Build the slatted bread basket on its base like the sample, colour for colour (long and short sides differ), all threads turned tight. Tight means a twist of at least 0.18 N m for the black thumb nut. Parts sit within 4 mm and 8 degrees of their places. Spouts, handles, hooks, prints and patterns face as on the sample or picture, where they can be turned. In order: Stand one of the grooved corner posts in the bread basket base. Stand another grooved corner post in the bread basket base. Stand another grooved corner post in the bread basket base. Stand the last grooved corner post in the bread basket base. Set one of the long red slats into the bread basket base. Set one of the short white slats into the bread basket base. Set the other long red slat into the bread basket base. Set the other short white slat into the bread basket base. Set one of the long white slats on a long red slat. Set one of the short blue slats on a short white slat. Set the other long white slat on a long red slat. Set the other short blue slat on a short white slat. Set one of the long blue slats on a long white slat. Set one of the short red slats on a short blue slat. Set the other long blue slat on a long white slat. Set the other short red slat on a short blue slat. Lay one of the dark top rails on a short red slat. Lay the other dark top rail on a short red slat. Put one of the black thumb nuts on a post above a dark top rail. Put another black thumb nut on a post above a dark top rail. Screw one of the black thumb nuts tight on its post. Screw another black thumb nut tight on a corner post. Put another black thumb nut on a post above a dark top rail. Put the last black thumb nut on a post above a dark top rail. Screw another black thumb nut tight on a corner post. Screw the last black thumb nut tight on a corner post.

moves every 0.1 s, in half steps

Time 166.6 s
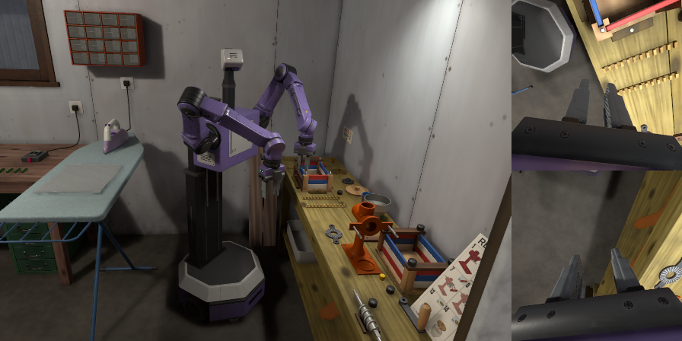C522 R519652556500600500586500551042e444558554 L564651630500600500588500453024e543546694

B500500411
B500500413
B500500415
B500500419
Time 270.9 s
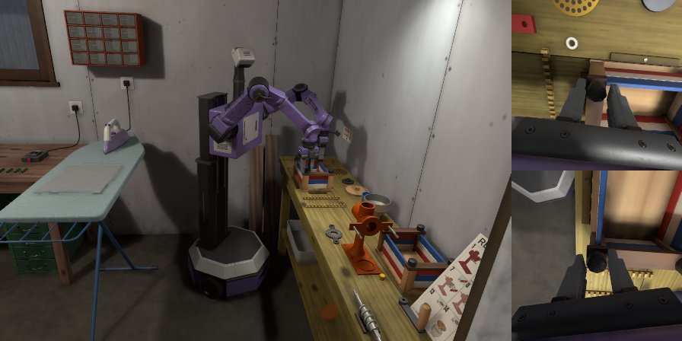C522 R573661651500600500590500544033e507557633 L600661706500600500510500400033e575581782

R502498499500356500500e502532425 L500500500500356500500e486458480
R500500500500356500500 L500500500500356500500
R500500500500356500500 L500498500500356500500
R500500500500358500500e503544432 L500498500500356500500e478454471
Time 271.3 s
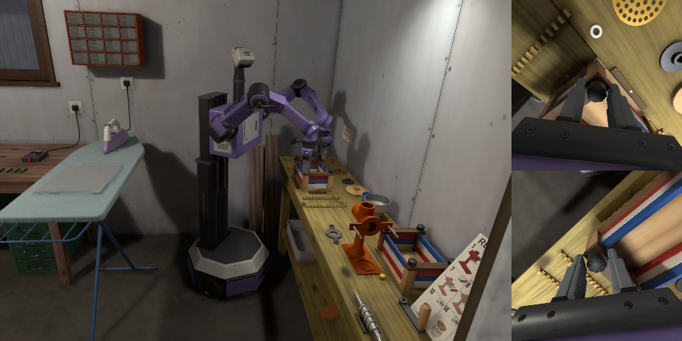C522 R573661651500600500532500595033e508562622 L600661706500600500577500437033e572574779

R500500500500358500500 L500498500500356500500
R500500500501358502500 L500500500500356500500
R500500497501356502500 L500500500500356500500e474452459
R500500497500356500500 L500500500500356500500
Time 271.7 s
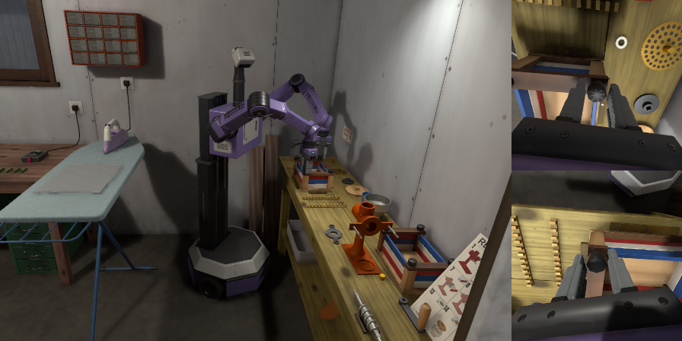C522 R573661651499600500456500590033e508569612 L600661706500600500600500510033e568566773

R500500500500356500500e501552452 L500500500500356500500
R500500500500356500500 L500500500500356500500
R500500500500356500500 L500498500498356501500
R500500500500356500500e502552465 L500498500498356501500e464462447
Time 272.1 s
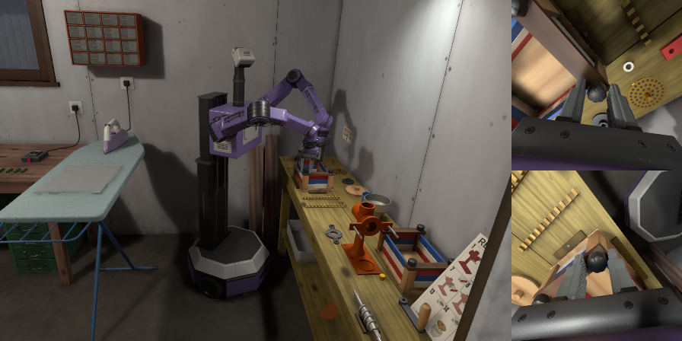C522 R573661651500600500405500532033e509577605 L600661706500600500563500578033e563559765

R500500500500358500500 L501498502500356500500
R500500500500358500500 L501500502500356500500
R500500500500356500500e502552475 L500500500500356500500
R499500498500356500500 L500500500500356500500
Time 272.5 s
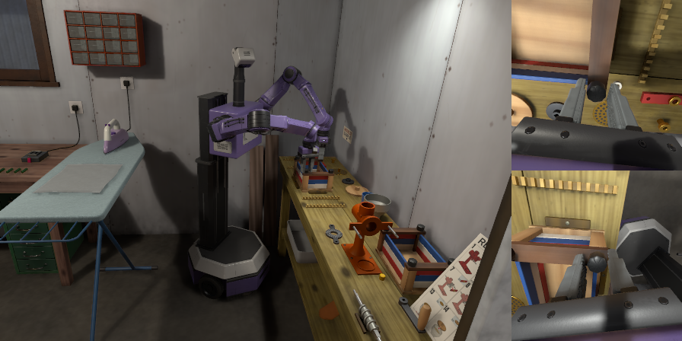C522 R573661651500600500410500456033e509585601 L600661706500600500490500599033e557554755

R500500500500356500500 L500500500500358500500e461482441
R500500500500356500500 L500498500500358500500
R500500500500364500482e503548485 L500498500500366500482
R500500500500406500500 L500500500500406500500
